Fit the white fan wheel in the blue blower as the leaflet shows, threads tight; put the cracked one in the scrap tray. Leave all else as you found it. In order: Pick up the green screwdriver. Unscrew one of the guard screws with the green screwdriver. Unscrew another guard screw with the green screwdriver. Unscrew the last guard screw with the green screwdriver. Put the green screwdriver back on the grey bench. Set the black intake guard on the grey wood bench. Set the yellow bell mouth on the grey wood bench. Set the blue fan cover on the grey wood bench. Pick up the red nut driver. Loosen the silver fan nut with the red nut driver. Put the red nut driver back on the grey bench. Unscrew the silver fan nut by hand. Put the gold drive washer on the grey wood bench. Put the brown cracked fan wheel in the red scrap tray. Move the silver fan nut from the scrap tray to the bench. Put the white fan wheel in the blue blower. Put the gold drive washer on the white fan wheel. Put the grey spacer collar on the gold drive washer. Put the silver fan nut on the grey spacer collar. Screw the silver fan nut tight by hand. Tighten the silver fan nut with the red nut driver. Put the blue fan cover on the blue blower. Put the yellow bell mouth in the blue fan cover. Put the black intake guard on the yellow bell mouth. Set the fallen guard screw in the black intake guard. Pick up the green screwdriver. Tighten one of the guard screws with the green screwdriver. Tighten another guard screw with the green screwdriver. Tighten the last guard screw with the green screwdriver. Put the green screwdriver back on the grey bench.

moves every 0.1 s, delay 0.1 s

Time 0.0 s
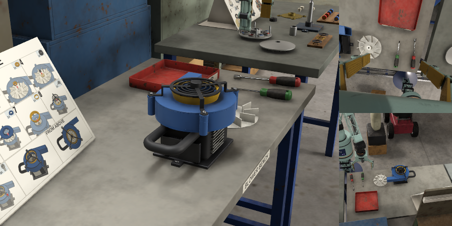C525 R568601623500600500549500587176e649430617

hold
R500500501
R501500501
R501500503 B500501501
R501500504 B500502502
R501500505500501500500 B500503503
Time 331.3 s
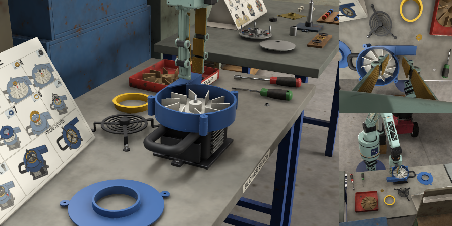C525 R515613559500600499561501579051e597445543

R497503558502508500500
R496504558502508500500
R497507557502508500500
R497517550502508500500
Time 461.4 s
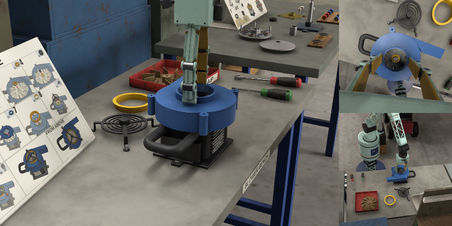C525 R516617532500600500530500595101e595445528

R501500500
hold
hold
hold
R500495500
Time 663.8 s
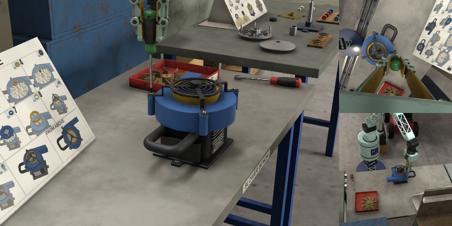C525 R489583534500600500403500522030e594445528

R500506500500511500500
hold
hold
hold
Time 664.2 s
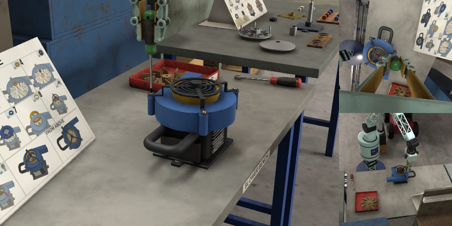C525 R489583534500600501407500537030e594445528

R500505501499512500500
R500505501499522500500
R500505500500518500500
hold
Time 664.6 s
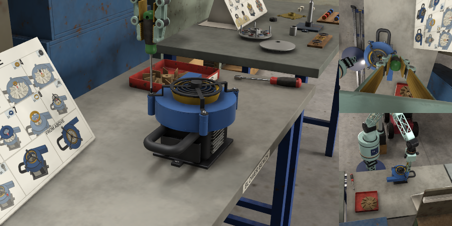C525 R489583534500600500415500553030e594445528

hold
hold
hold
R501505501499519500500
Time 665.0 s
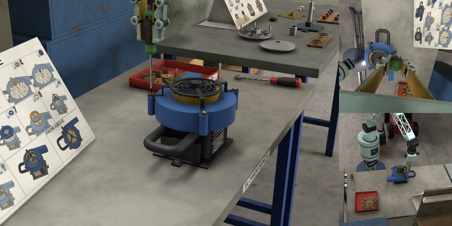C525 R489583534500600501416500554030e594445527

R501505501499533500500
R500505500500527500500
hold
R500505500500505500500
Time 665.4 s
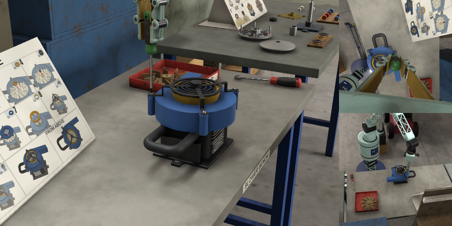C525 R489583534500600500434500575030e594445528

hold
hold
R500502500
R500498500
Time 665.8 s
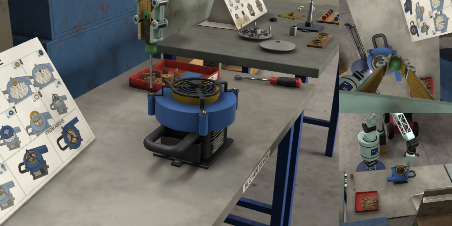C525 R489583534500600500435500576030e594445528

R500494500
R501488501
R506478509500506500500
R512469520500509500500
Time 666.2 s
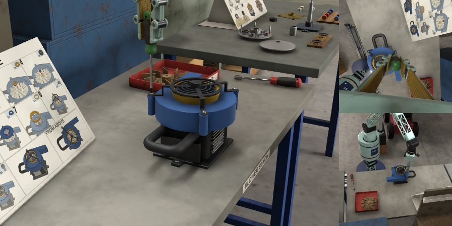C525 R489583534500600500436500577031e595445528

R521469534500513500500
R526493544500515499500
R529507549500516498500
R531507550500516499500
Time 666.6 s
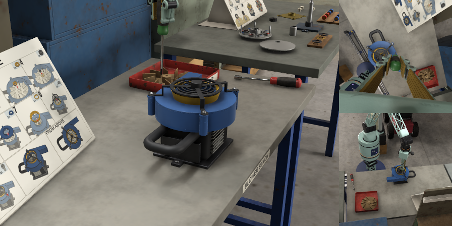C525 R498575549499600500452500588030e604439533

R530508549501516499500
R530509549502516499500
R529510548502516499500
R530511548501516499500
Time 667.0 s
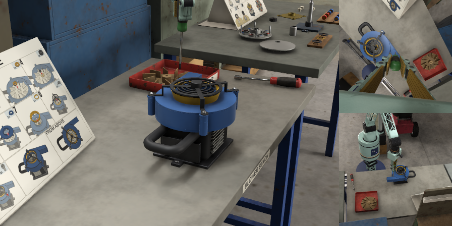C525 R511578569499600499473501596030e611436542

R529513548501516498500
R529515548501516498500
R527519547502515499500
R527522545502515499500
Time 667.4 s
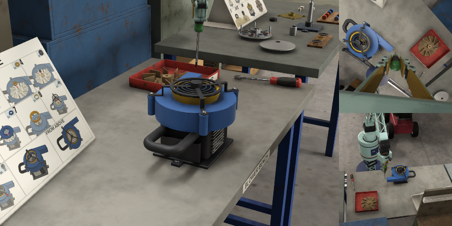C525 R523584589499600498496502600030e615435551

R527525544502515499500
R527527544502514499500
R527527544502514499500
R526526544502515499500
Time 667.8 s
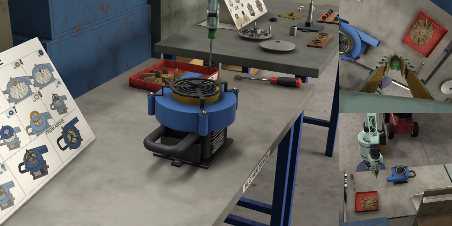C525 R535594607499600499517501598030e617437561

R527526544502515499500
R527526544502514499500
R527527544502514500500
R525526542501514500500
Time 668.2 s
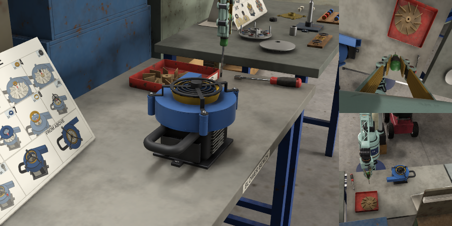C525 R546605625500600499538501593030e617440573

R520526533501511499500
R513526522502507499500
R506524510
R502522503502501499500
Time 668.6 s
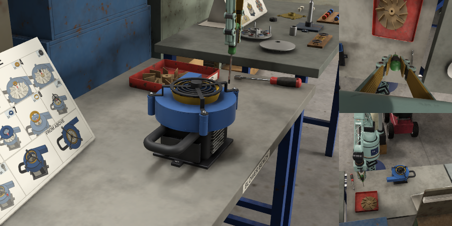C525 R554615637500600499550501586030e617445584

R504516497
R510510494
R523509487
R533513482
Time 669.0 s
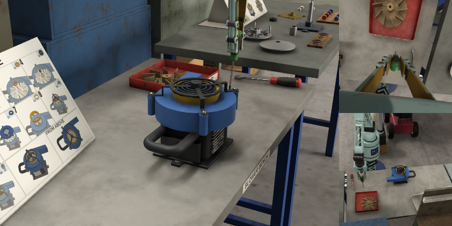C525 R556620635499600500551500586030e615447586

R538519479
R538524479
R536528480
R533529481499500498500
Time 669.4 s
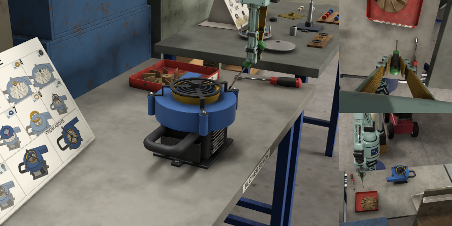C525 R572627627499600501551500586031e620443584

R530532483
R526535485
R521539488499499498500
R517539491
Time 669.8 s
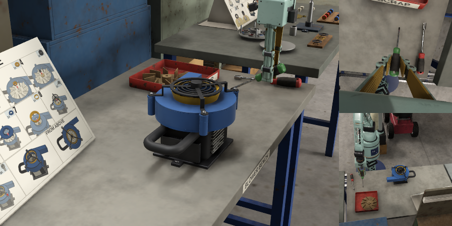C525 R583641620499600501551500586030e618446588

R512534494
R508524496
R504511497
R501504499
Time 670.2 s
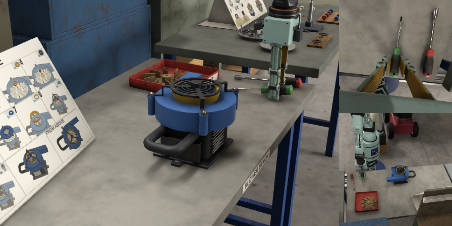C525 R588654618500600500550500587030e611455596

hold
hold
R500500500
hold
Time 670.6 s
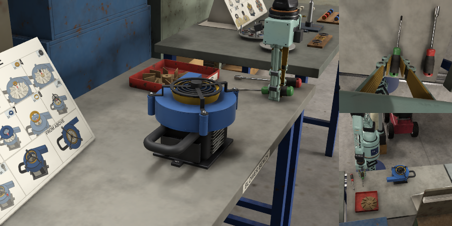C525 R588654617500600500550500587030e610455596

hold
hold
R500500500500500500514
hold
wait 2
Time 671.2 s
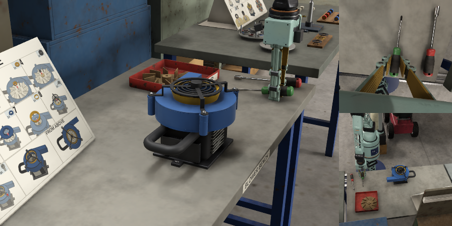C525 R588654617500600500550500587035e611455596

hold
R499492500
R499482500
R500480500
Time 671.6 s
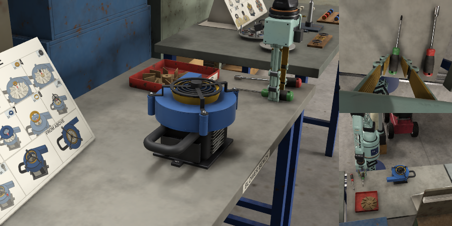C525 R588653617500600500550500587044e611455596

R500486500500500500526
R500481501
R500469500
R500458500
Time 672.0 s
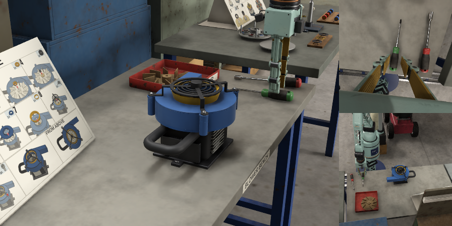C525 R588645618500600500550500587044e616449591

R500455500
R500453500
R500455500
R500462500
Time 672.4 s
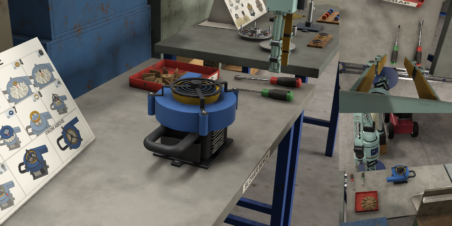C525 R588626618499600501550500587070e628437579

R500472500
R500485500
hold
hold
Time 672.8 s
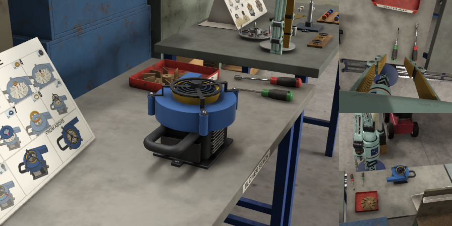C525 R588614618500600501550500587070e636431572

hold
hold
hold
hold
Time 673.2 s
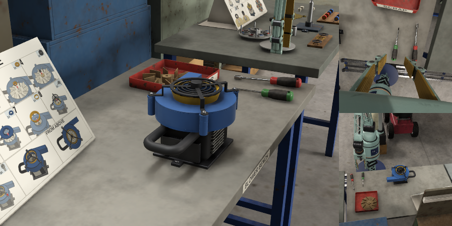C525 R588614618500600500550500587070e636432572

hold
hold
hold
hold
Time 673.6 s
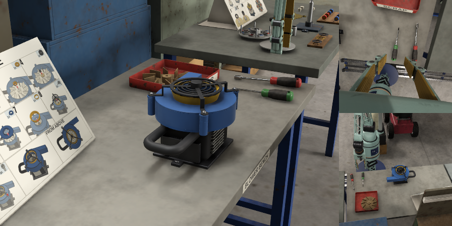C525 R588614618500600500550500587070e636432572

hold
hold
hold
hold
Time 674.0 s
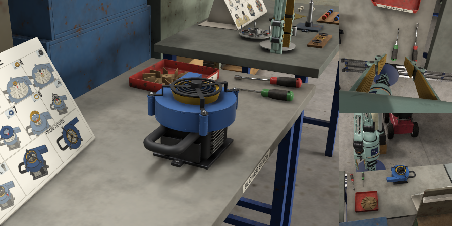C525 R588614618500600500550500587070e636432572

done
